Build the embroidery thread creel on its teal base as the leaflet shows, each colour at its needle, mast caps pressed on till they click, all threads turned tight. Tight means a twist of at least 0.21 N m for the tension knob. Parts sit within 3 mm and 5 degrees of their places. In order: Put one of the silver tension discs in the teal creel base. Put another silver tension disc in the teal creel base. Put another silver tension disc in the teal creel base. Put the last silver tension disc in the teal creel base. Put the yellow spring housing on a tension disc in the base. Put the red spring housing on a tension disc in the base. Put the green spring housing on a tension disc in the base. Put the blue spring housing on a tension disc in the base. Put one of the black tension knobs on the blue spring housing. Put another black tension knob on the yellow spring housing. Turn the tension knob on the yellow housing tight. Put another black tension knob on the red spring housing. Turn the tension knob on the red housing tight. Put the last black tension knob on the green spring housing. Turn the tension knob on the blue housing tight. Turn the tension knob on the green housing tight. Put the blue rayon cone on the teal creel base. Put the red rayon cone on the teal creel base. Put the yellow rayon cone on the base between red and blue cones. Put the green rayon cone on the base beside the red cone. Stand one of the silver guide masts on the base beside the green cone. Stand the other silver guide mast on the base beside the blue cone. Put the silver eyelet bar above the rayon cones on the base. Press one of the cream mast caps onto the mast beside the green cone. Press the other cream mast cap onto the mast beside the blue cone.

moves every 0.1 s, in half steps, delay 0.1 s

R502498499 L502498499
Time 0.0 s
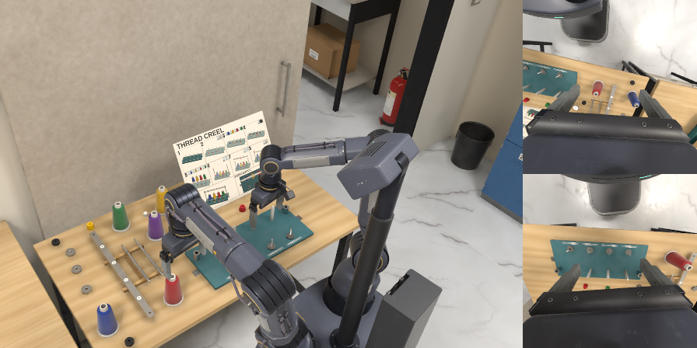C540 R519795548500600500431500427110e594717543 L463775479500600500431500427110e514719420

R502494499 L502492499
R502480499e500482500 L502480499e500482500
R503462498e502464499 L504462499e500464500
R504450499e503454500 L504450499e500454500
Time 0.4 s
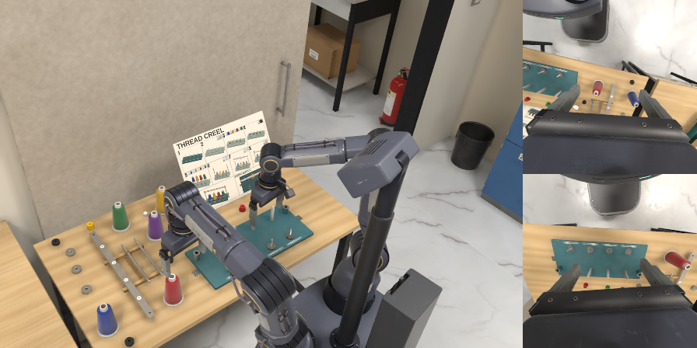C540 R518792548500600500432500427110e594716543 L463772479500600500431500427110e514718420

R504450499e503458500 L504450499e500458500
R503456500e500460500 L502456499e500460500
R502468499e497460500 L502468499e500460500
Re496472501 Le500472500
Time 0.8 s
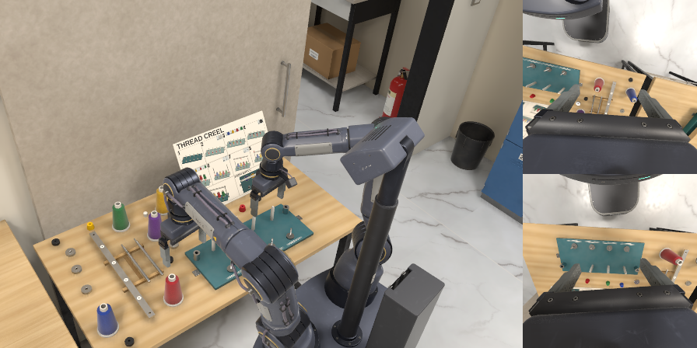C540 R519781548500600500431500427110e595705542 L463762479500600500431500427110e514706420

R502496499
hold
hold
hold
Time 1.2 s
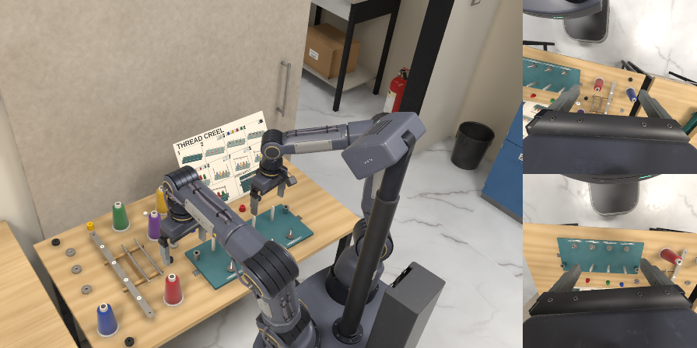C540 R519781548500600500431500427110e594703543 L463761479500600500431500427110e514705420

B501500499
B509500496
B522500489
B537500480
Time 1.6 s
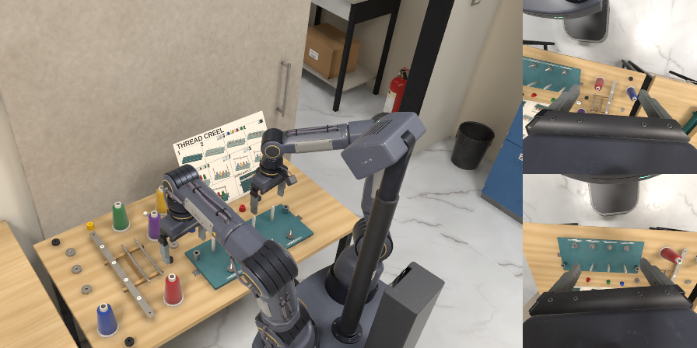C540 R518781549500600500431500428110e594703543 L462761481500600500431500428110e513705421

B549500474
B557500471
L498500504 B556500471
B551500472
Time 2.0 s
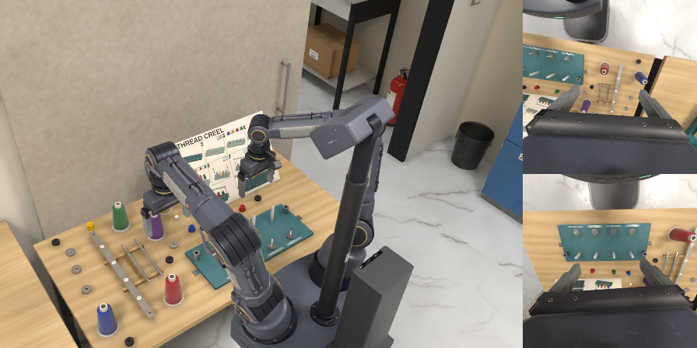C540 R508781569500600500425500433110e585703555 L447761505500600500425500433110e496705439

B542500477
B527500486
B513500493
hold
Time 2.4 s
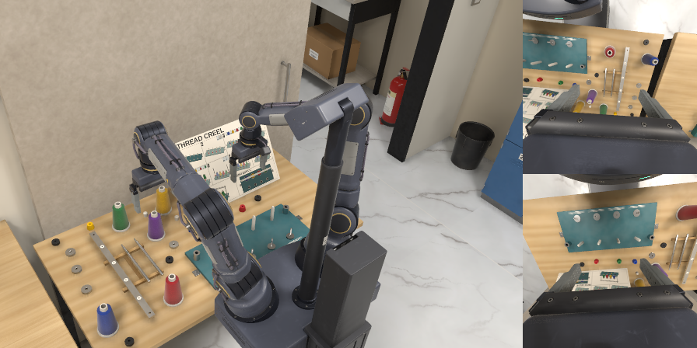C540 R503781584500600500422500438110e578703567 L438761524500600500422500438110e481705456

hold
hold
hold
hold
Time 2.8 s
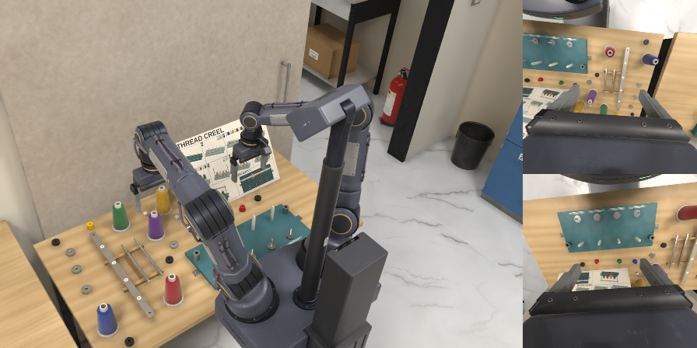C540 R503781583500600500422500438110e577703567 L438761523500600500422500438110e481705457

hold
hold
R521506513500500500460 L491518492500500500460
R541514529500500500460 L477540483500500500460
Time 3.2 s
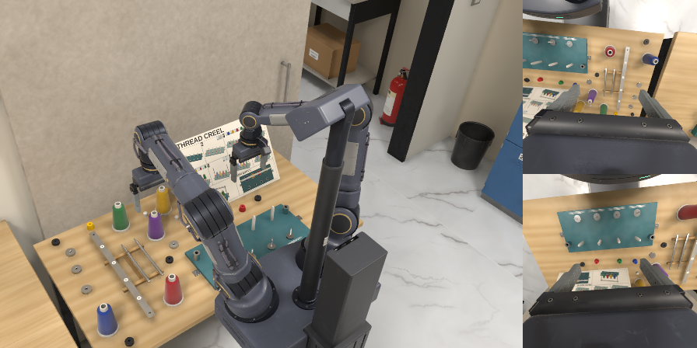C540 R503781583500600500422500438110e577703567 L438761523500600500422500438110e480705457

R564522543500500500460 L464564473500500500460
R578528552 L456576468
R587530557 L452584464
R584530557500500500460 L452584466
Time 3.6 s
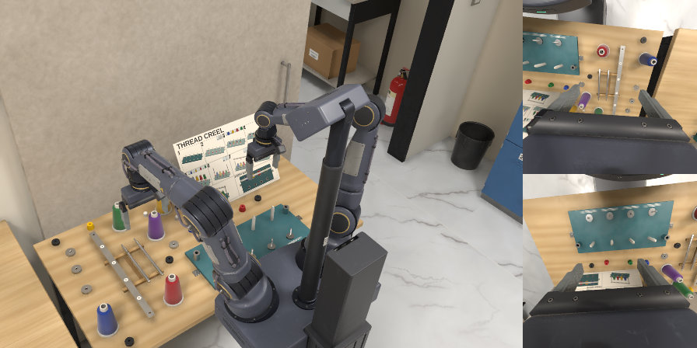C540 R517787594500600500422500438093e585703567 L429776517501600500422501438110e480705459

R584530557 L452584466
R584530557 L452582464500500503460
R585530559 L450582462
R585530559 L453582465
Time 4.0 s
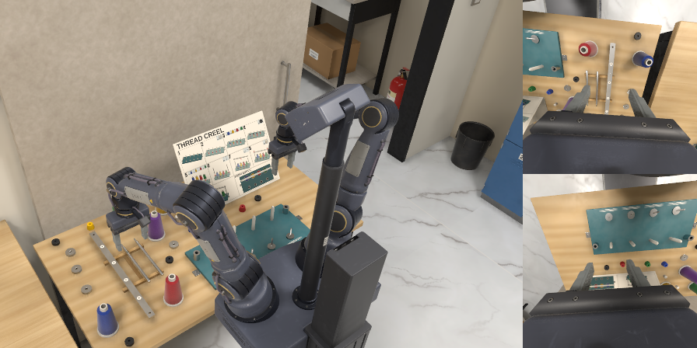C540 R535793606500600499422499438060e594704565 L418795510500600500422500438065e475705463

R584528557 L460566472
R585530559 L472550478
R587530557 L484526487
R584530557
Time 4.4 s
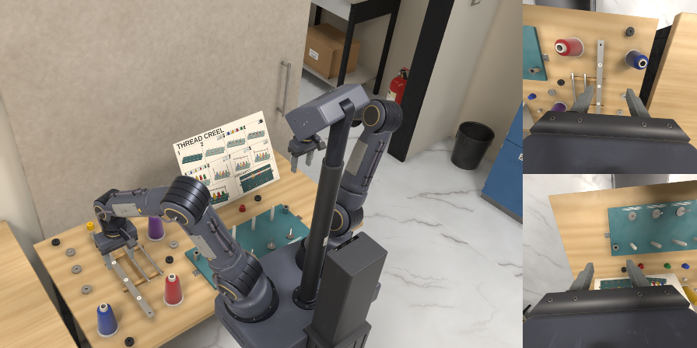C540 R555801621500600499422499438060e596705565 L410808505500600500422500438061e466707469

R583528556
R581528554
R568524547
R553518535
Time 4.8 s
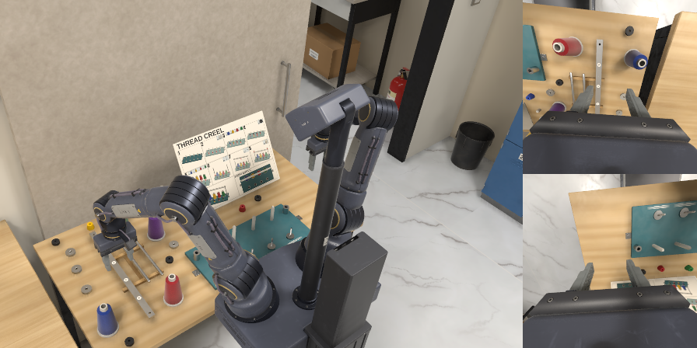C540 R570806631500600499422499438060e594705569 L410808505500600500422500438061e466707469

R528508517
hold
hold
hold
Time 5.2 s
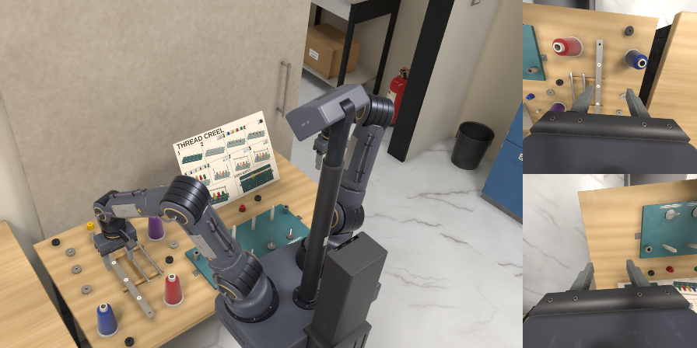C540 R575808634500600499422500438060e592706572 L410808505500600500422500438061e466707469

hold
hold
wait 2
L487490504500508500500
L468486510500516500500
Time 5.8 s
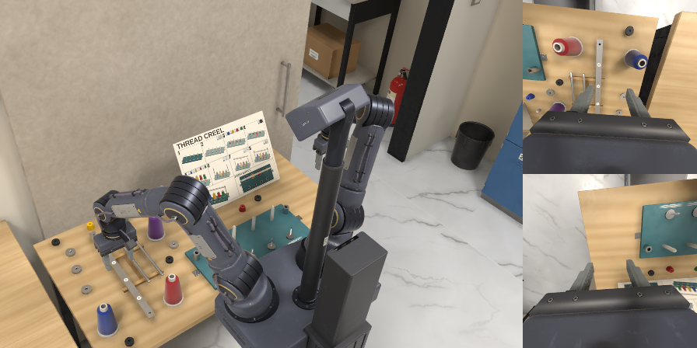C540 R575808634500600500422500438060e592706572 L410808505500600500421500438061e466707469

R501498499 L444502520500524500500
L427524526500532500500
L422540530500534500500
L424550529500534500500
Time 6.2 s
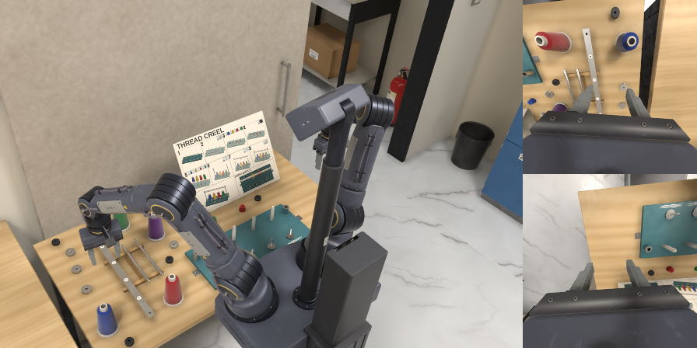C540 R575808634500600500422500438060e592706572 L397810510500600500411500455061e457711475

L430560526501536501500
L437566522501534501500
L446574520501534501500
L455580517501534501500
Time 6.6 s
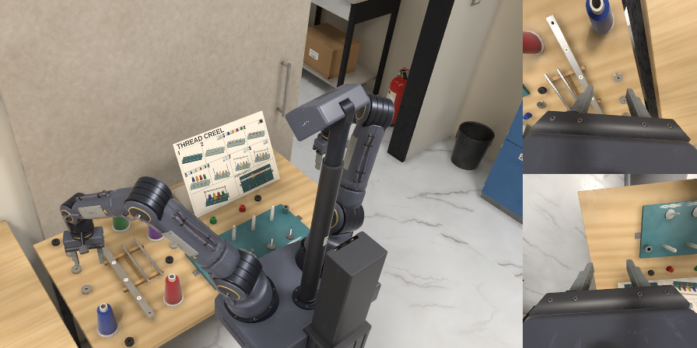C540 R575808634500600500422500438060e592706572 L382823516501600500402501479061e442721483

L466588512501536501500
L476586507500534503500
L487566504500524503500
L496544501501516501500
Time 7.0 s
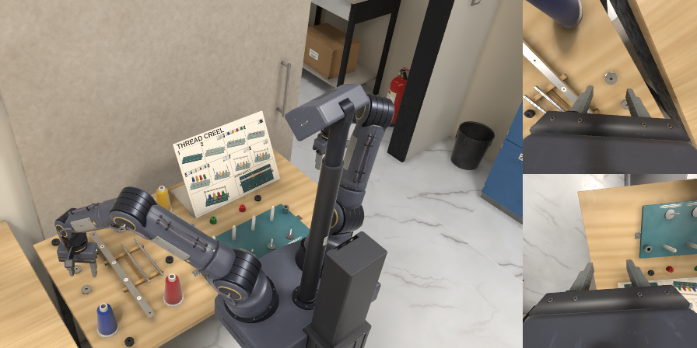C540 R575808634500600500422500438060e592706571 L376842518501600500400501504061e431734488

L500524500501510501500
L499514499500506500500
L501508499
L501504499
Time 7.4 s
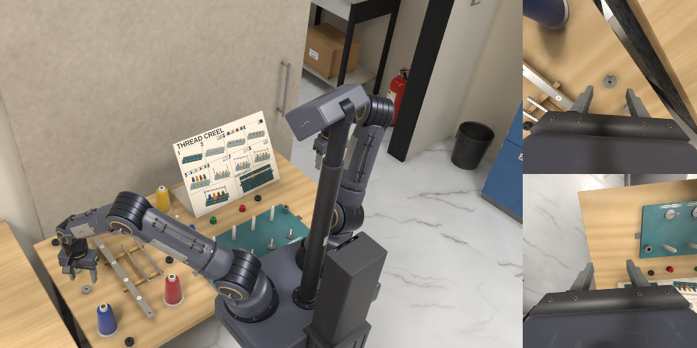C540 R575808634500600500422500438060e592706571 L375847518501600500401501511061e428739488

hold
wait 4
L503496500
hold
hold
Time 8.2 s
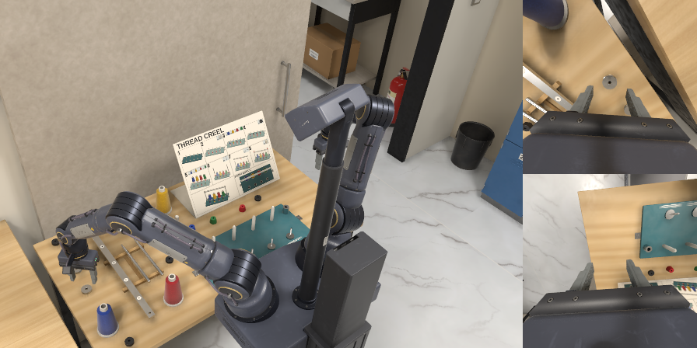C540 R575808634500600500422500438060e592706571 L375848518501600500401501511061e427739488

hold
L503514497
L504532499500502503500
L503540500
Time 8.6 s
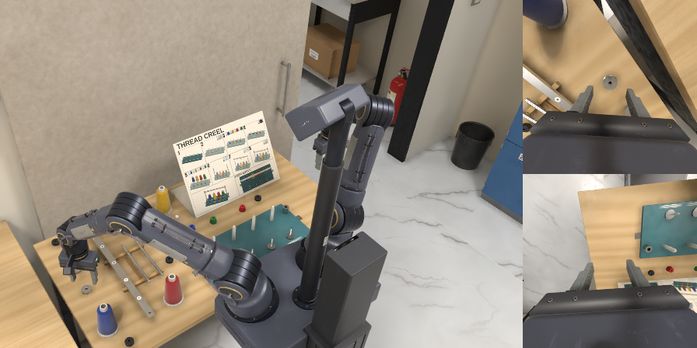C540 R575808634500600500422500438060e592706571 L375851518500600500401500511061e427740489

L501540501
L501538499500500500500
L501534499
L501518499
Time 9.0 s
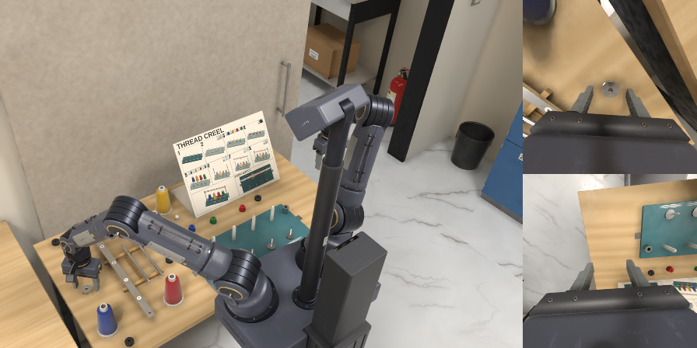C540 R575808634500600500422500438060e592706571 L375858519500600500401500512061e425744490

L501506499
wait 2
L501498499500500500460
L501498499500500500460
L501498499500500500460
hold
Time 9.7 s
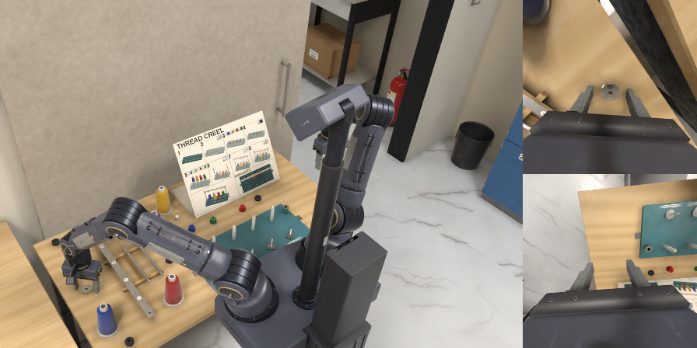C540 R575808634500600500422500438060e592706571 L375860518500600500401500512061e424746491

hold
L503498500500500500468
hold
hold
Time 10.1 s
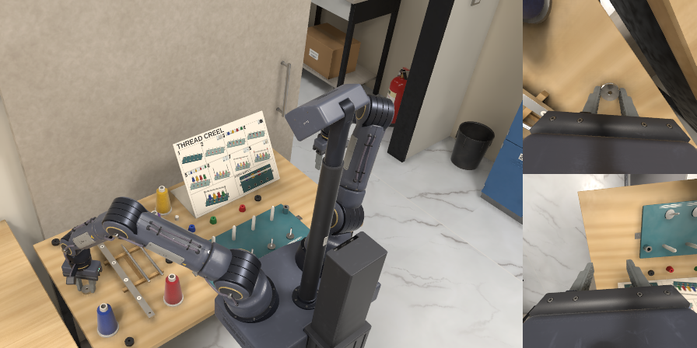C540 R575808634500600500422500438060e592706571 L375860519500600500401500512033e424746491

L501494499
L503474500
L511452503
L537438511
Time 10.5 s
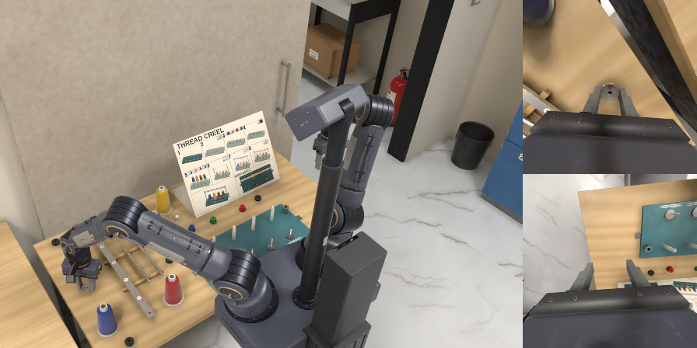C540 R575808634500600500422500438060e592706571 L376857519500600500401500512033e424745490

L565436522
L584448529
L596460533
L601472534
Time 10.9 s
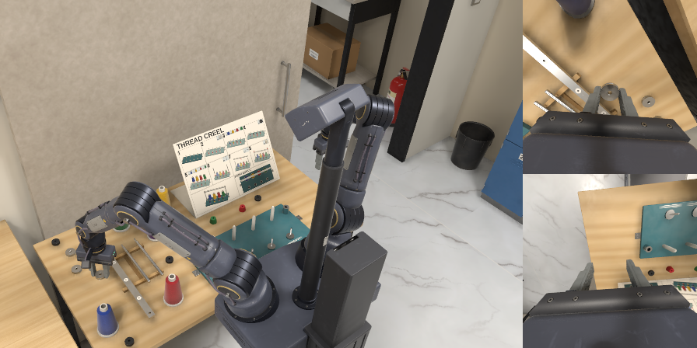C540 R575808634500600500422500438060e592706571 L390845524499600500401499512033e433732490

L599476533
L601480534
L601482534
L604484534
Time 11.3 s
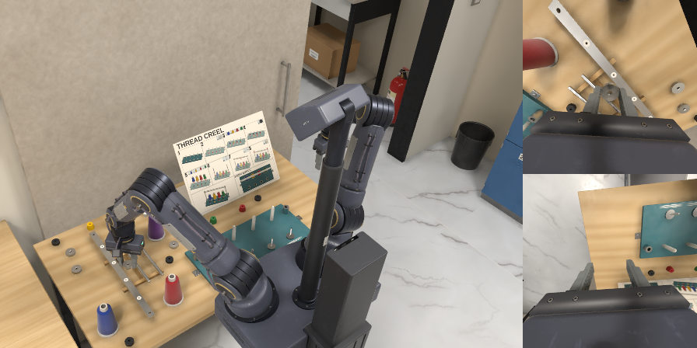C540 R575808634500600500422500438060e592706572 L411840531499600500401499512033e442722492

L604484534
L601486534
L601488534
L604490534
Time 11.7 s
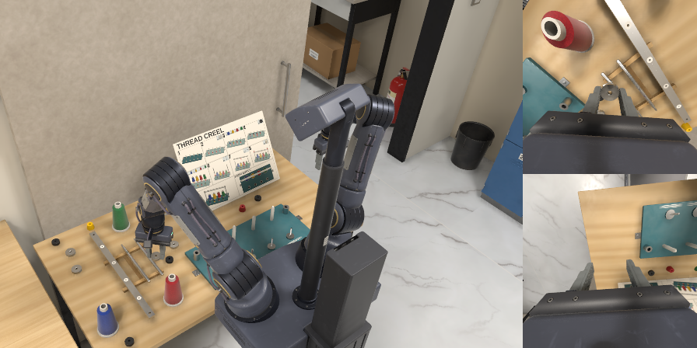C540 R575808634500600500422500438060e592706572 L433837539499600500401499512033e451716496

L604490534
L602490536
L602492536
L602492533
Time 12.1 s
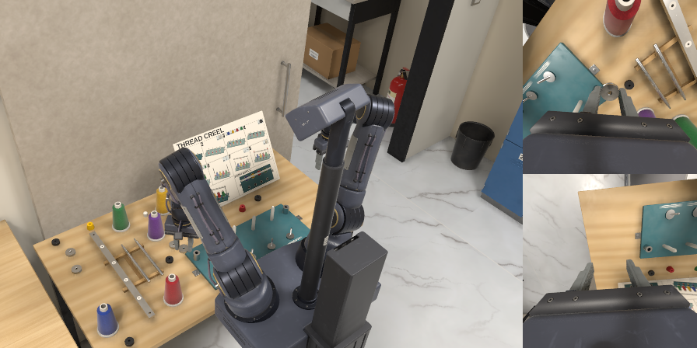C540 R575808634500600500422500438060e592706572 L455835547499600500401499512033e459712502

L602492533
L604494534
L601494534
L602494536
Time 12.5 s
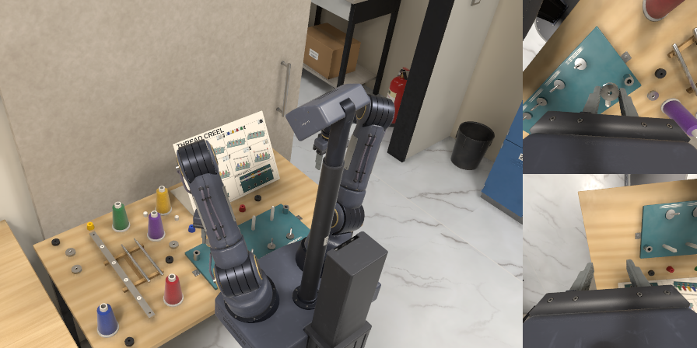C540 R575808635500600500422500438060e592706572 L477834555499600500401499512033e469711510

L604496534
L602498533
L601498534
L602500536
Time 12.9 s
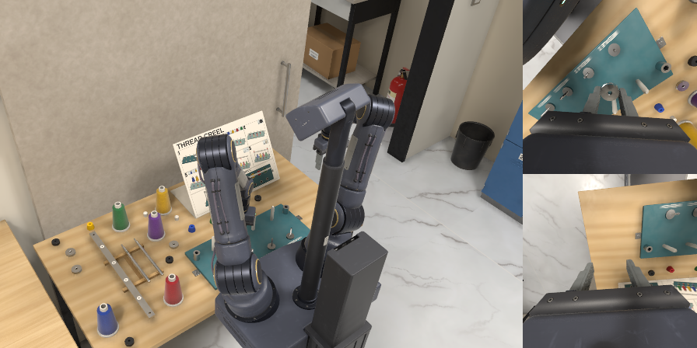C540 R575808635500600500422500438060e592706572 L499834562499600500401499512033e480711519

L599502533501498499500
L601506532
L589510529
L564516521
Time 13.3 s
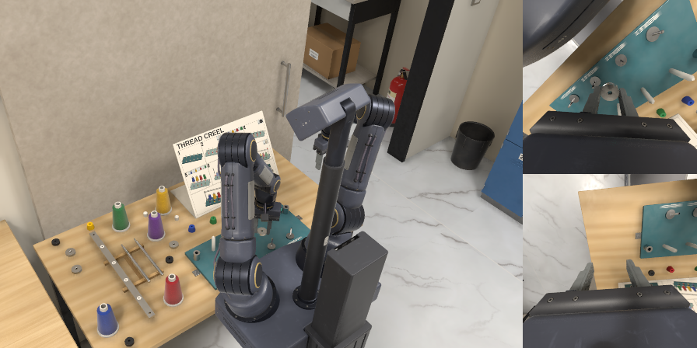C540 R575808635500600500422500438060e592706572 L520835570500600500401500511033e494714528

L533520510
L513520504
L507514501
L504510499
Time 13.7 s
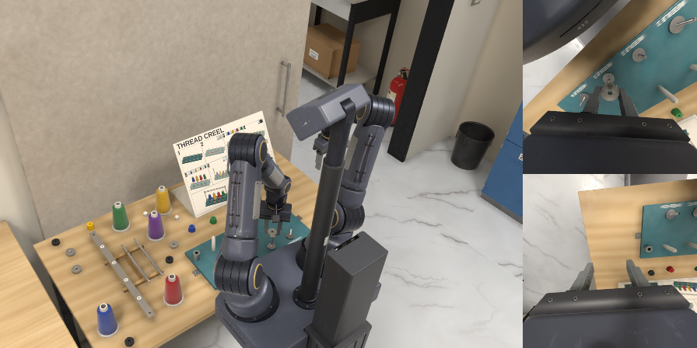C540 R575808635500600500422500438060e592706572 L527839573500600500401500511033e500718533

L504506499
hold
hold
hold
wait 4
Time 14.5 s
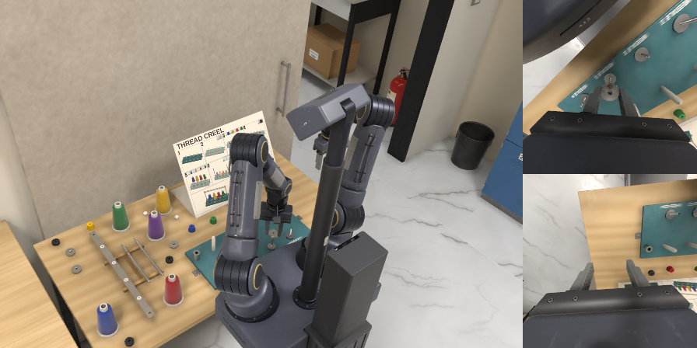C540 R575808635500600500422500438060e592706572 L528840573500600500401500511033e502719534

hold
hold
L497500497
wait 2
L499498496
hold
L500500497
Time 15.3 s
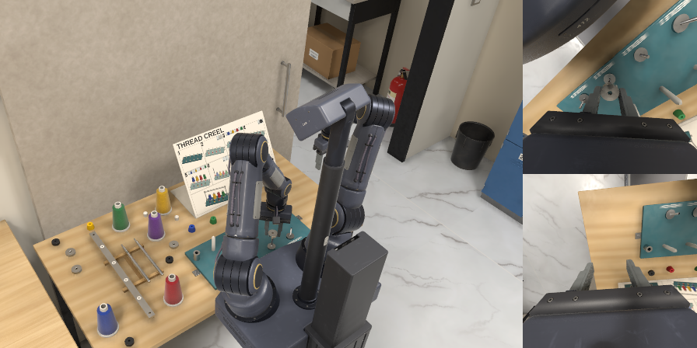C540 R575808635500600500422500438060e592706572 L528840573500600500401500511033e501719534

L501510496
L500520494
L500526494
L500526497
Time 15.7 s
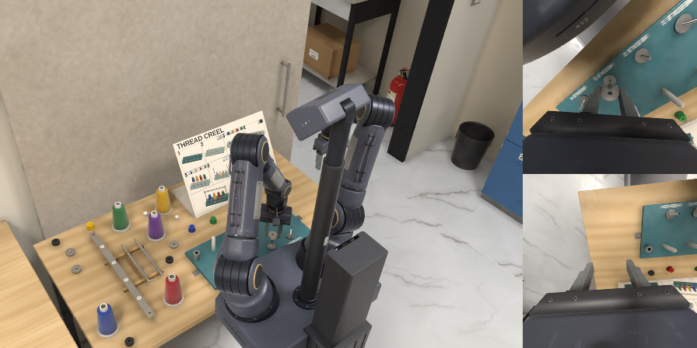C540 R575808635500600500422500438060e592706572 L528843572500600500401500511033e502720535

L500516497
hold
hold
hold
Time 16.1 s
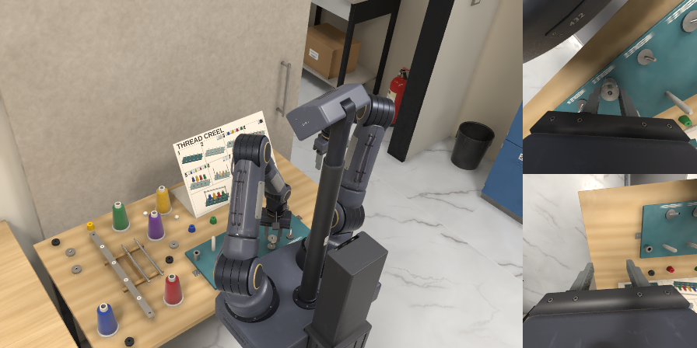C540 R575808635500600500422500438060e592706572 L528847572500600500401500511033e503722537

L499512496
L499526496
L499534496
L500534497
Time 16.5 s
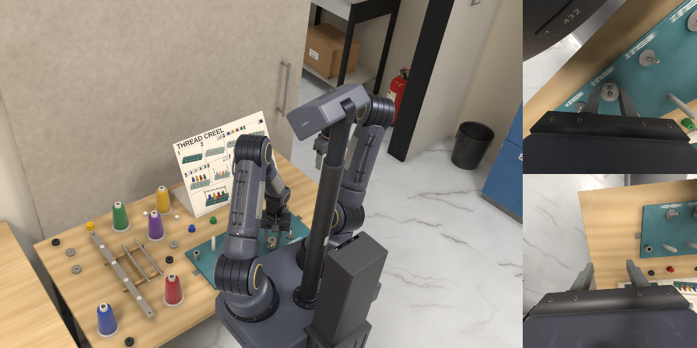C540 R575808635500600500422500438060e592706572 L528850572500600500401500511033e504724539

L500526497
L500516497500500500518
hold
hold
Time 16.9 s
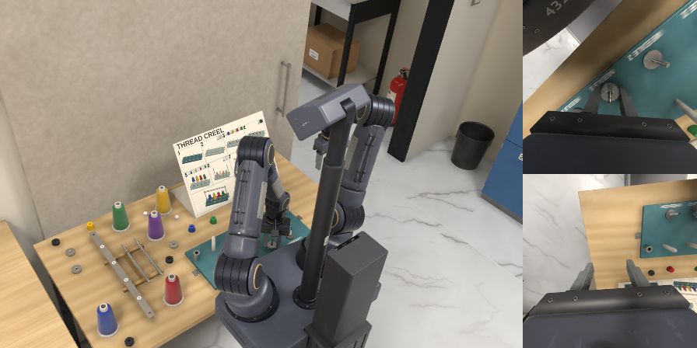C540 R575808635500600500422500438060e592706571 L528855572500600500401500511033e506727542

hold
hold
hold
hold
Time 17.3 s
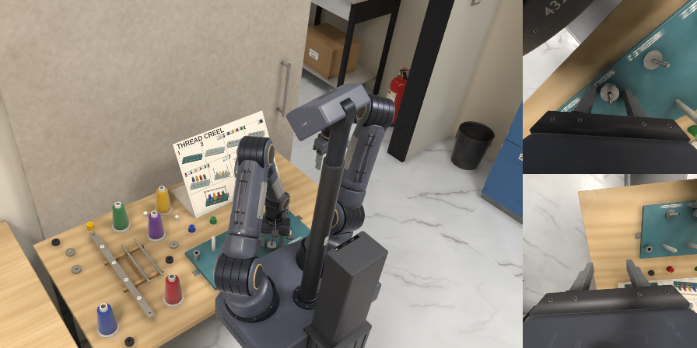C540 R575808635500600499422500438060e592706572 L528855572500600500401500511051e506727543

hold
L499472499
L494446497500500500509
L474426492501500499500
L450420488504500499500
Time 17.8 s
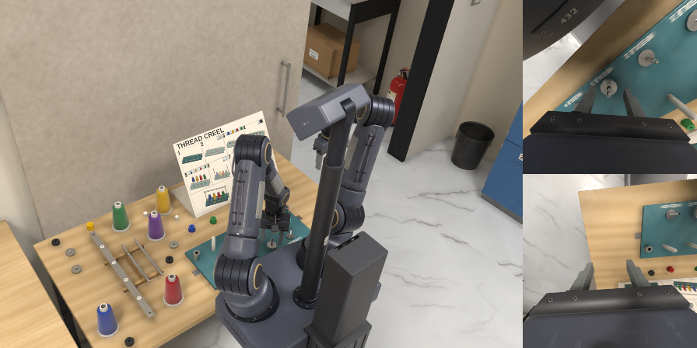C540 R575808635500600499422500438060e592706572 L527848572500600500401500511051e504724539

L426428484
L411446480503502500500
L401460478503502500500
L398468478504500501500
